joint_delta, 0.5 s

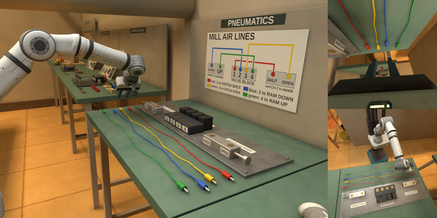R joints 7 40 69 48 75 82, 733 74 102, 12 71 -70, -97 22 5, 29. Torso joints 343. Camera 101 -917 362, 65 71 -27, 74 -67 1

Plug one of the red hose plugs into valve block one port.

R492593400497470494500
